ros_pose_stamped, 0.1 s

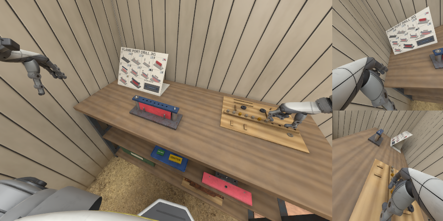R 614 -445 81, 0 1 -100, 44 90 1, 26, tips 15 21 122, 17 80 124, 7 47 80, -11 43 71. L 415 561 284, 0 0 -100, -94 -35 0, 104, tips 9 10 133, 25 -112 135, 6 -113 135, -11 -113 131. Base. Camera 134 20 516, 70 17 -69, 24 -97 0
right_pose: {position: {x: 0.6144, y: -0.4453, z: 0.0809}, orientation: {x: -0.226, y: -0.974, z: -0.005, w: 0.001}}
right_gripper: {position: 0.0263}
right_thumb: {thumb_x: 0.0148, thumb_y: 0.0211, thumb_z: 0.1222}
right_index: {index_x: 0.0165, index_y: 0.0805, index_z: 0.1240}
right_middle: {middle_x: 0.0066, middle_y: 0.0468, middle_z: 0.0802}
right_ring: {ring_x: -0.0107, ring_y: 0.0435, ring_z: 0.0713}
left_pose: {position: {x: 0.4148, y: 0.5605, z: 0.2840}, orientation: {x: -0.821, y: 0.571, z: -0.001, w: 0.000}}
left_gripper: {position: 0.1037}
left_thumb: {thumb_x: 0.0088, thumb_y: 0.0099, thumb_z: 0.1331}
left_index: {index_x: 0.0249, index_y: -0.1125, index_z: 0.1348}
left_middle: {middle_x: 0.0065, middle_y: -0.1126, middle_z: 0.1353}
left_ring: {ring_x: -0.0114, ring_y: -0.1133, ring_z: 0.1313}
base: {forward: 0.0000, left: 0.0000, turn_left: 0.000}

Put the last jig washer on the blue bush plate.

right_pose: {position: {x: 0.6141, y: -0.5002, z: 0.0720}, orientation: {x: -0.221, y: -0.975, z: 0.001, w: 0.004}}
right_gripper: {position: 0.0265}
right_thumb: {thumb_x: 0.0144, thumb_y: 0.0207, thumb_z: 0.1222}
right_index: {index_x: 0.0160, index_y: 0.0803, index_z: 0.1239}
right_middle: {middle_x: 0.0067, middle_y: 0.0469, middle_z: 0.0797}
right_ring: {ring_x: -0.0107, ring_y: 0.0435, ring_z: 0.0708}
left_pose: {position: {x: 0.4147, y: 0.5605, z: 0.2842}, orientation: {x: -0.821, y: 0.571, z: -0.001, w: 0.000}}
base: {forward: 0.0000, left: 0.0002, turn_left: 0.000}
